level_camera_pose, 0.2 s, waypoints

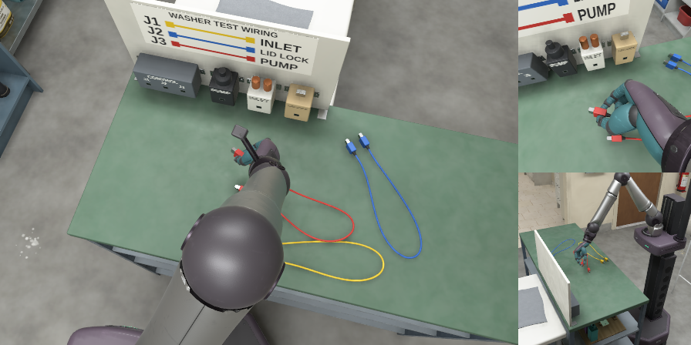R -40 890 377, -59 78 20, 63 30 71, 2, tips 15 35 124, 16 60 125, 7 45 62, -10 42 56, -22 42 51. Base. Camera 987, 0 94 35, 100 0 0
R490723344441578520563530571002t500500500i500500500m500500500r500500500l500500500 B500500500

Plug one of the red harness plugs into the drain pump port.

R486723348431569521569554548000t502514495i503486495m500500501l501499501
